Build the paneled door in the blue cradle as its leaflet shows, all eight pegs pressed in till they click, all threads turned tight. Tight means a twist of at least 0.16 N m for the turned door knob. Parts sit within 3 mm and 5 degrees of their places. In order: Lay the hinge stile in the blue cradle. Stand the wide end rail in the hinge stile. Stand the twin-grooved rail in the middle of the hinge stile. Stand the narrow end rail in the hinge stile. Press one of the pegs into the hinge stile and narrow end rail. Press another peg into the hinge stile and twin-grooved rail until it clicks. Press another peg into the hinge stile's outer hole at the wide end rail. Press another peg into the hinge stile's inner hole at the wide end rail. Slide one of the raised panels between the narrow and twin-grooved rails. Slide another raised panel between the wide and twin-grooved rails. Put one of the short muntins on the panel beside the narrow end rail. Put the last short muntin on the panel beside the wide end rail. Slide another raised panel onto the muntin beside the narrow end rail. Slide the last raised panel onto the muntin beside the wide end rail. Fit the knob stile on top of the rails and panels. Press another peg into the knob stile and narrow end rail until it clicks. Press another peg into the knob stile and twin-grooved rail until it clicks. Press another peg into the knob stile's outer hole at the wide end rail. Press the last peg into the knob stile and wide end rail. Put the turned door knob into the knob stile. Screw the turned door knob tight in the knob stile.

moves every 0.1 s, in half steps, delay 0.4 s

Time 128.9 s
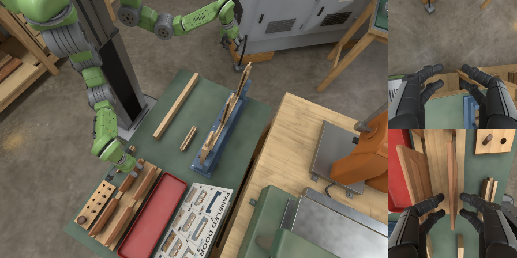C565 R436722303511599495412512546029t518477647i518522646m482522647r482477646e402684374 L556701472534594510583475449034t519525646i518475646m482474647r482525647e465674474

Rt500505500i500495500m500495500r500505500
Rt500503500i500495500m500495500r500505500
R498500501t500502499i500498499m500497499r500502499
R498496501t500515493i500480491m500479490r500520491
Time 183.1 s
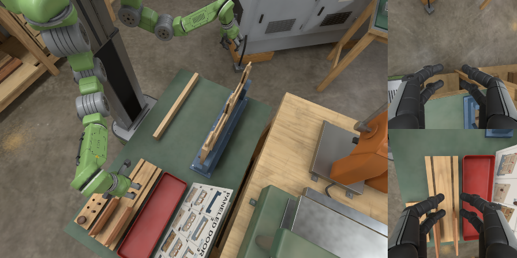C565 R438704280515599507588490453029t518478646i518523647m482522647r482478647e408661347 L556701472535593510582475449034t518525647i518475646m482475646r482525646e465676474

R433520436490500503500
R444518447490500503500
R460512463491500502500 L500500503
R474506477
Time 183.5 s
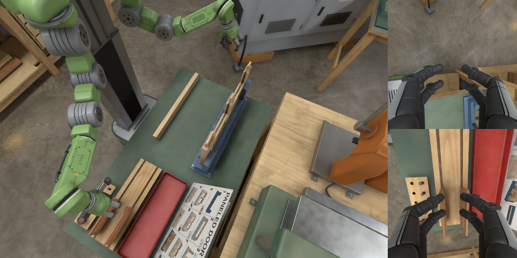C565 R421709264513599501588489453029t518478646i518523647m482522647r482478647e403662338 L555701472535593510582475449034t518525647i518475646m482475646r482525646e465676474

R488500489
Re499472506
hold
R500498503
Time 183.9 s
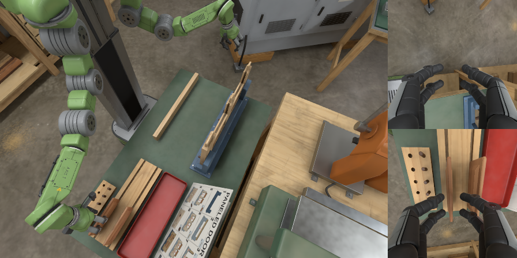C565 R409713252511599496588489454029t518478646i518523647m482522647r482478647e398662330 L555701472535593510582475449034t518525647i518475646m482475646r482525646e465676474

Re501488504
Re501488504
hold
hold
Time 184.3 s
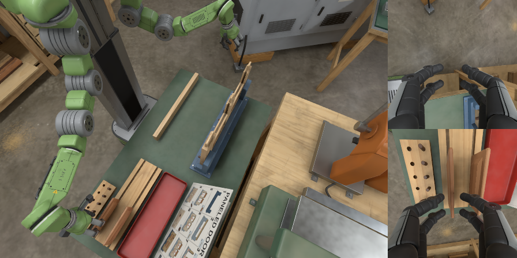C565 R407713250511599495588488454029t518478646i518523647m482522647r482478647e398660329 L556701472535593510582475449034t518525647i518475646m482475646r482525646e465676474

hold
hold
R501498504
hold
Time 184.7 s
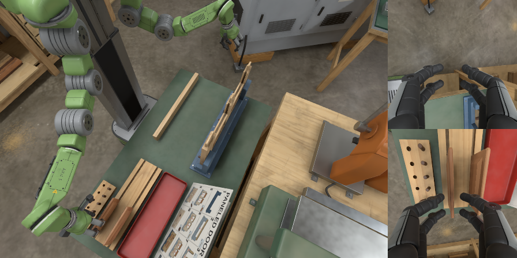C565 R407713250511599495588488454029t518478646i518523647m482522647r482478647e398659330 L555701472535593510582475449034t518525647i518475646m482475646r482525646e465676474

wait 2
R501512504497500500500
R501528504
R503546503
R503550500t500502500i500497500m500497500r500503500
R501542502t500504500i500495500m500495500r500505500
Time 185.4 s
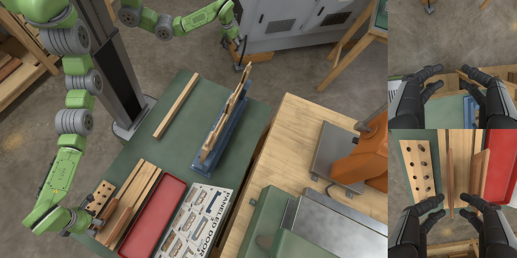C565 R408713250511599495588488454029t518478646i518523647m482522647r482478647e398659330 L556701472535593510582475449034t518525647i518475646m482475646r482525646e465676474

R500524503t500504500i500495500m500495500
R500508503t500504500i500495500m500495500r500505500
Rt500504500i500495500m500495500r500505500
R500498503t500504500i500495500m500495500r500505500
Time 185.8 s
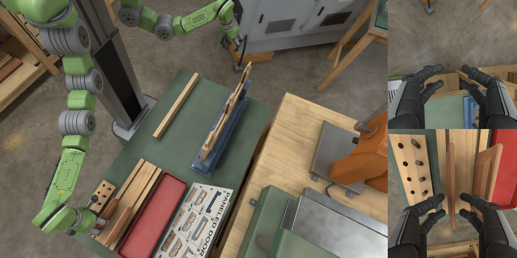C565 R408722250511599494588488454028t518478646i518522647m482522647r482478647e398663331 L556701472535593510582475449034t518525647i518475646m482475646r482525646e465676474

Rt500504500i500495500m500495500r500505500
Rt500501500i500498499m500498499r500502499
R498494501t500513494i500480490m500479490r500521490
R500474503t500526486i500463477m500463476r500537477
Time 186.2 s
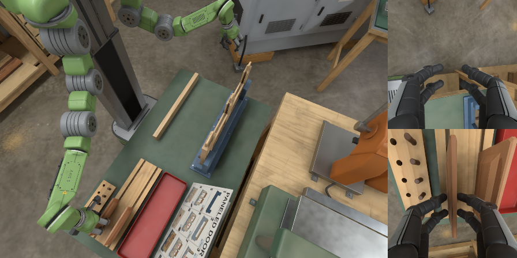C565 R408726250511599494588488454017t518484646i518516647m482516647r482484647e398665331 L556701472535593510582475449034t518525647i518475646m482475646r482525646e465676474

R500448503t500533478i500455466m500454465r500546465
R500428503m500455466
R500424503m500456467
R500448503t500532480i500456468r500545467
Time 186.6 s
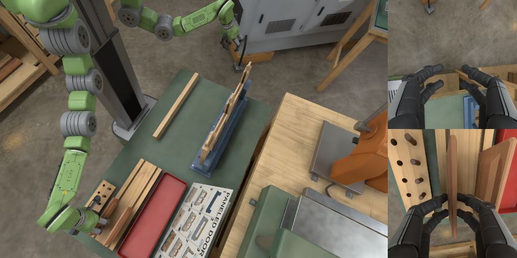C565 R408725250511599494588488454011t518486646i518513646m482513646r482486646e398665331 L556701472535593510582475449034t518525647i518475646m482475646r482525646e465676474

hold
R498496501
hold
hold
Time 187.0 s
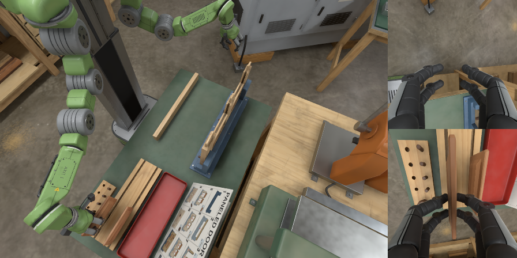C565 R408713250511599494588487454009t518487645i518512645m482512645r482487646e398660331 L556701472535593510582475449034t518525647i518475646m482475646r482525646e465676474

hold
R507490512
R519482521
R534472532
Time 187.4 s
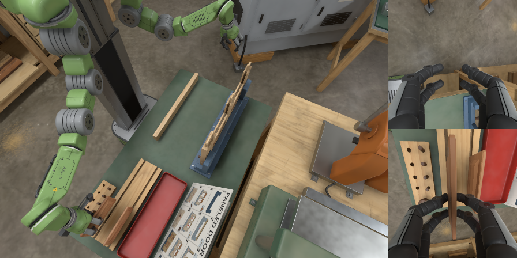C565 R408711250511599494588488454009t518487645i518512645m482512645r482487646e398659330 L556701472535593510582475449034t518525647i518475646m482475646r482525646e465676474

R547462542502500499500
R560454552
R572450560503500500500
R577450564
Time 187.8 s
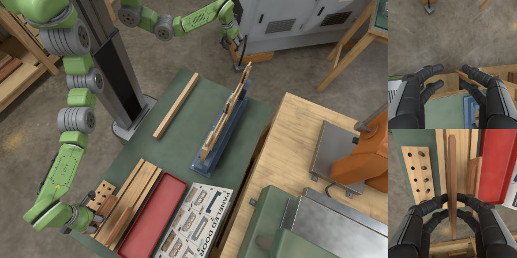C565 R411709253511599494588488454009t518487645i518512645m482512645r482487646e399659332 L555701472535593510582475449034t518525647i518475646m482475646r482525646e465676474

R581454563
R586458562503500500500
R587462561
R589466559
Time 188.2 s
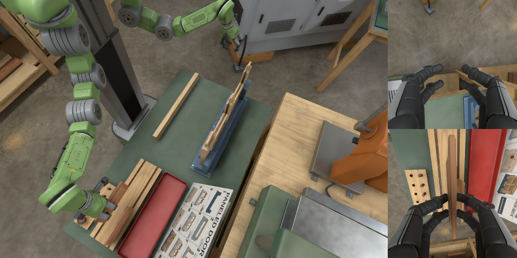C565 R425699264511599494588488454009t518487645i518512645m482512645r482487646e404659339 L556701472535593510582475449034t518525647i518475646m482475646r482525646e465676474

R592468557
R592470557
R592470557
R589468556
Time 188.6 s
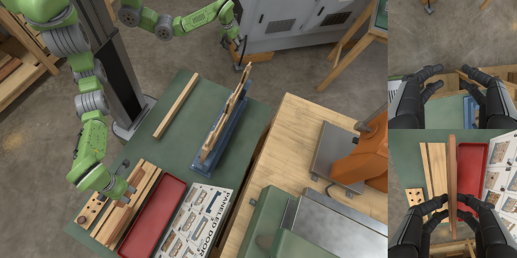C565 R443691276510599495588488454009t518487645i518512645m482512645r482487646e410657347 L556701472535593510582475449034t518525647i518475646m482475646r482525646e465676474

R588466558503500500500
R585462560
R584460563500500500500
R580456564
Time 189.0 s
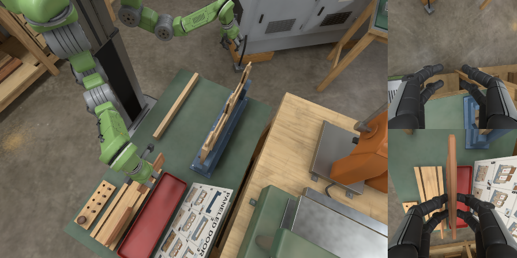C565 R461686287510599495588489454009t518487645i518512645m482512645r482487646e418654351 L556701472535593510582475449034t518525647i518475646m482475646r482525646e465676474

R576452565
R572448567
R569448570
R566446572500500500500
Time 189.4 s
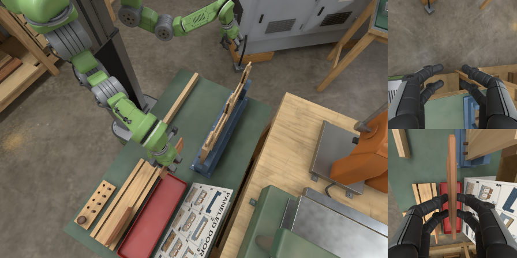C565 R482678301509600495588490454009t518487645i518512645m482512645r482487646e427649354 L556701472535593510582475449034t518525647i518475646m482475646r482525646e465676474

R563446575
R562448576
R560450578
R558452579
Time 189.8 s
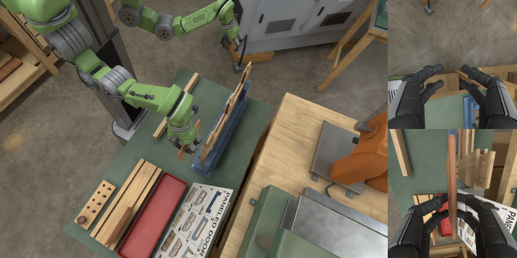C565 R498667315509600495588490454009t518487645i518512645m482512645r482487646e436641358 L556701472535593510582475449034t518525647i518475646m482475646r482525646e465676474

R560454580
R561460582
R561466585502500499500
R560474587
